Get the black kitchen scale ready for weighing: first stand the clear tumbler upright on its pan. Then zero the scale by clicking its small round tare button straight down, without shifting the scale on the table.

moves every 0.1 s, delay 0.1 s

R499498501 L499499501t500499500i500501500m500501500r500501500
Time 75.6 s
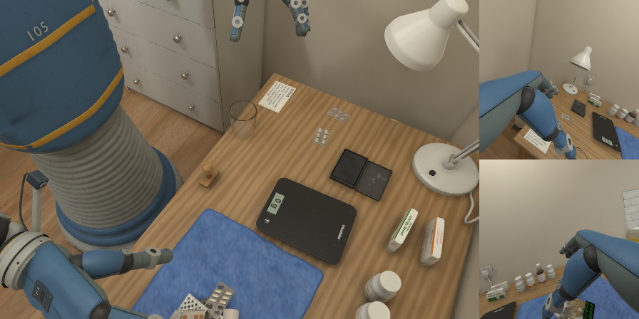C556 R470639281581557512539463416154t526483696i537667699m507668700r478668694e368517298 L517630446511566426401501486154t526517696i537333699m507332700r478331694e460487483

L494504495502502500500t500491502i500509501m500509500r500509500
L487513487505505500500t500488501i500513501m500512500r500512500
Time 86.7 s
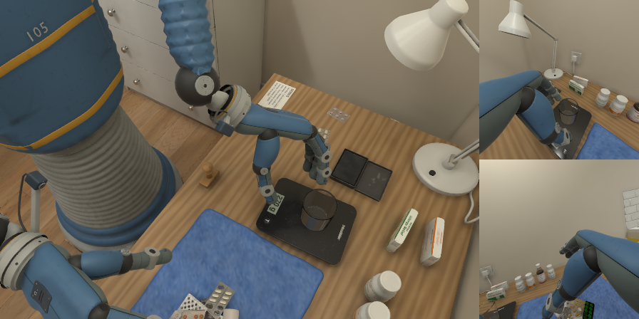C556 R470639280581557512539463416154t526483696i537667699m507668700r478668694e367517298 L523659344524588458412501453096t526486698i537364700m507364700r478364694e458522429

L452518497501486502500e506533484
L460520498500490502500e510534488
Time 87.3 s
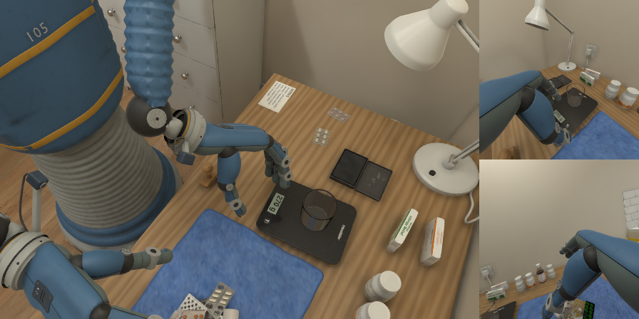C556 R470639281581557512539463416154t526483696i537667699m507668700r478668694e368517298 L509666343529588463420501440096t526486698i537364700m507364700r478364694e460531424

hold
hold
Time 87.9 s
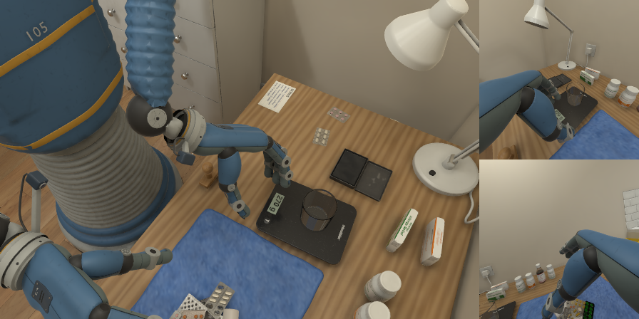C556 R470639281581557512539463416154t526483696i537667699m507668700r478668694e368517298 L508666343528589463420500440094t553474700i538351699m507355702r478361694e460531425

Lt540389432i507440466m501411462r493430477
Lt485405435i505465471r494438466
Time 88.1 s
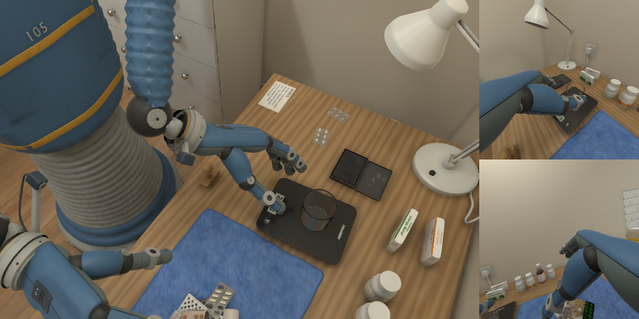C556 R470639281581557512539463416154t526483696i537667699m507668700r478668694e368517298 L508666343528589463420500440077t624389655i544287670m507285688r473305684e460531425

Lt470446463i502485485r496466475
Lt488485489i500496497
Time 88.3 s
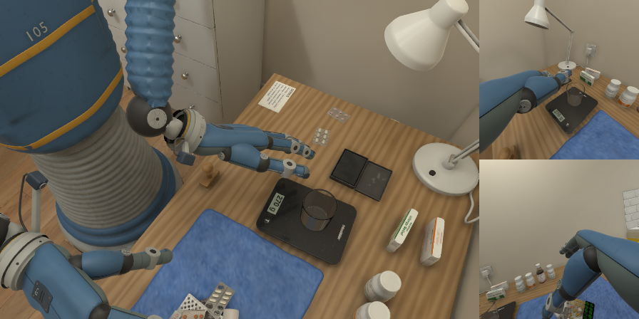C556 R470639281581557512539463416154t526483696i537667699m507668700r478668694e368517298 L508666343528589463420500440047t600340621i546274658m508259666r470275662e460531425

Lt502510508i492527524m499523518r500505504
Lt496532520i485578546m499597535r503562532
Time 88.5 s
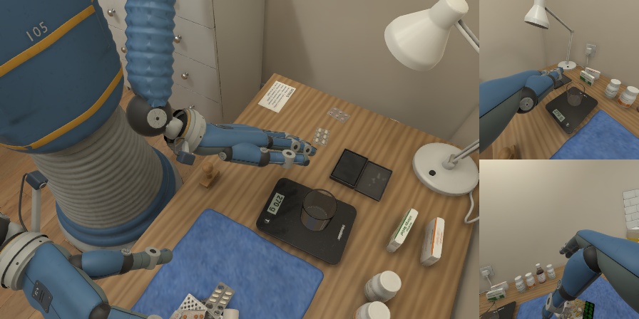C556 R470639281581557512539463416154t526483696i537667699m507668700r478668694e368517298 L508666343528589463420500440043t600341623i544281665m508264671r470274661e460531425

Lt476551520i487623538m501654492r508635512
Lt455564505i494608515m504633436r510642452
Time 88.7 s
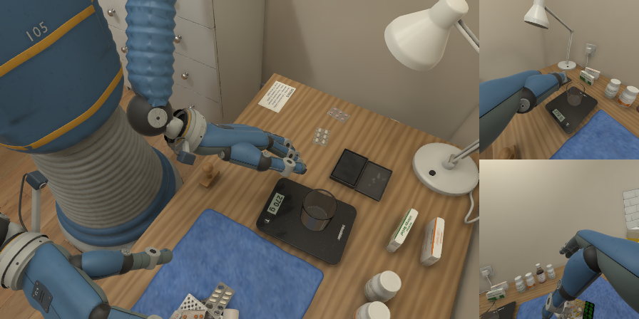C556 R470639281581557512539463416154t526483696i537667699m507668700r478668694e368517298 L508666343527589463420500440005t594359637i534328696m507329700r472315686e460531425

Lt450559490i501571496m504565429r508589417
Lt467537489i502528495r504527445
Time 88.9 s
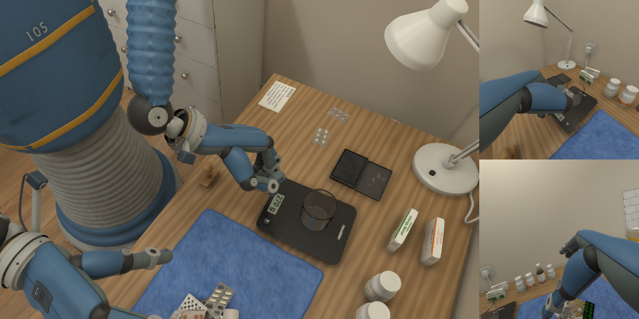C556 R470639281581557512539463416154t526483696i537667699m507668700r478668694e368517298 L508666343527589463420499440000t564400640i530405703m510425644r480426647e460531425

Lt484514492i501510497m500504489r501504484
Lt495502496i501508498m500501493r500500492
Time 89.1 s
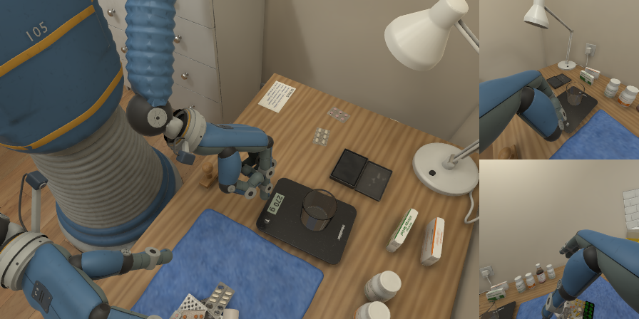C556 R470639281581557512539463416154t526483696i537667699m507668700r478668694e368517298 L508666343528589463420500440000t541427632i532420699m511430625r482437614e460531425

L501502500t498502498i500503499r500499493
L503511497t498503498i499498501m500499497
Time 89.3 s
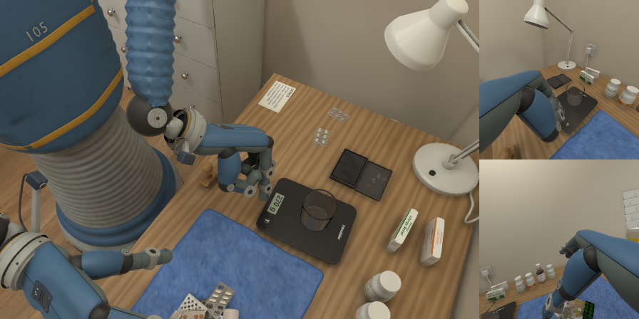C556 R470639281581557512539463416154t526483696i537667699m507668700r478668694e368517298 L508666343528589463420500440000t540428631i532422699m511430621r481436608e460531425

L505521494i500499500e513535495
L507530491t498501499i500502500e516546494
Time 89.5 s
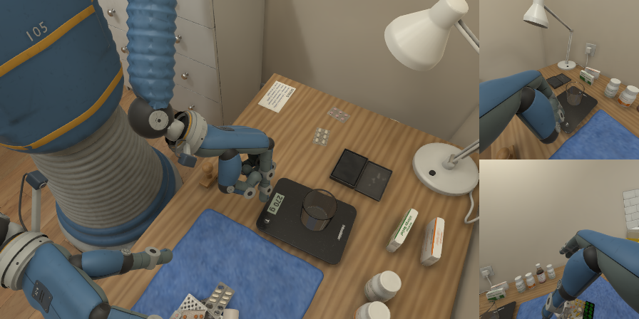C556 R470639281581557512539463416154t526483696i537667699m507668700r478668694e368517298 L509669342528589463420500440000t538429629i531421699m510430620r482436607e461534424

L508534491e514548493
L507534494499500499500i500503499
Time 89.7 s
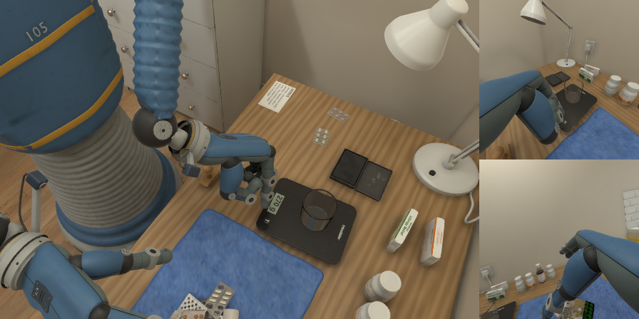C556 R470639281581557512539463416154t526483696i537667699m507668700r478668694e368517298 L511675340527589464420500440000t537429629i532423698m510430620r482436607e464541423

L504531497
L501527500i500501500
